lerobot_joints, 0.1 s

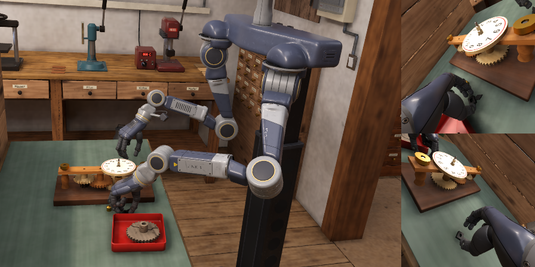R joints 28 -11 -7 117 19 -75 -34, 384 -243 58, 0 0 -100, 98 22 0, 29, tips 15 25 124, 24 68 125, 6 69 125, -10 40 66, -21 39 59. L joints 46 50 -95 86 47 -46 4, 505 80 30, 0 0 -100, -75 66 0, 22, tips 15 -29 125, 24 -64 126, 6 -66 125, -10 -40 66, -21 -39 59. Torso joints 694. Base. Camera 870 1187 777, -44 -81 -38, -89 45 9
{"right_j1.pos": 27.9, "right_j2.pos": -10.8, "right_j3.pos": -6.6, "right_j4.pos": 116.8, "right_j5.pos": 19.2, "right_j6.pos": -74.9, "right_j7.pos": -34.1, "right_grip.pos": 30, "right_thumb_x.pos": 15.0, "right_thumb_y.pos": 24.6, "right_thumb_z.pos": 124.3, "right_index_x.pos": 23.6, "right_index_y.pos": 68.2, "right_index_z.pos": 124.8, "right_middle_x.pos": 6.1, "right_middle_y.pos": 69.1, "right_middle_z.pos": 125.5, "right_ring_x.pos": -9.6, "right_ring_y.pos": 40.0, "right_ring_z.pos": 66.1, "right_little_x.pos": -21.3, "right_little_y.pos": 38.9, "right_little_z.pos": 59.4, "left_j1.pos": 45.6, "left_j2.pos": 49.5, "left_j3.pos": -95.4, "left_j4.pos": 85.9, "left_j5.pos": 47.0, "left_j6.pos": -46.4, "left_j7.pos": 4.3, "left_grip.pos": 22, "left_thumb_x.pos": 15.3, "left_thumb_y.pos": -28.7, "left_thumb_z.pos": 124.5, "left_index_x.pos": 24.2, "left_index_y.pos": -64.2, "left_index_z.pos": 125.7, "left_middle_x.pos": 6.0, "left_middle_y.pos": -66.2, "left_middle_z.pos": 125.0, "left_ring_x.pos": -9.6, "left_ring_y.pos": -40.0, "left_ring_z.pos": 65.8, "left_little_x.pos": -21.1, "left_little_y.pos": -39.1, "left_little_z.pos": 59.4, "t1.pos": 694.0, "forward.pos": 0.0, "left.pos": 0.0, "turn_left.pos": 0.0}

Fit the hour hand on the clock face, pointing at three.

{"right_j1.pos": 27.9, "right_j2.pos": -10.8, "right_j3.pos": -6.6, "right_j4.pos": 116.7, "right_j5.pos": 19.2, "right_j6.pos": -74.9, "right_j7.pos": -34.1, "right_grip.pos": 30, "right_thumb_x.pos": 15.1, "right_thumb_y.pos": 24.7, "right_thumb_z.pos": 124.3, "right_index_x.pos": 23.6, "right_index_y.pos": 68.3, "right_index_z.pos": 124.8, "right_middle_x.pos": 6.1, "right_middle_y.pos": 69.5, "right_middle_z.pos": 125.5, "right_ring_x.pos": -9.7, "right_ring_y.pos": 40.1, "right_ring_z.pos": 65.6, "right_little_x.pos": -20.7, "right_little_y.pos": 39.0, "right_little_z.pos": 58.9, "left_j1.pos": 45.7, "left_j2.pos": 49.1, "left_j3.pos": -95.6, "left_j4.pos": 85.5, "left_j5.pos": 46.8, "left_j6.pos": -45.9, "left_j7.pos": 4.1, "left_grip.pos": 3, "left_thumb_x.pos": 15.3, "left_thumb_y.pos": -33.1, "left_thumb_z.pos": 124.5, "left_index_x.pos": 24.2, "left_index_y.pos": -58.4, "left_index_z.pos": 125.7, "left_middle_x.pos": 6.0, "left_middle_y.pos": -61.8, "left_middle_z.pos": 125.1, "left_ring_x.pos": -9.5, "left_ring_y.pos": -39.8, "left_ring_z.pos": 65.2, "left_little_x.pos": -20.9, "left_little_y.pos": -39.0, "left_little_z.pos": 59.4, "t1.pos": 694.0, "forward.pos": 0.0, "left.pos": 0.1, "turn_left.pos": 0.0}
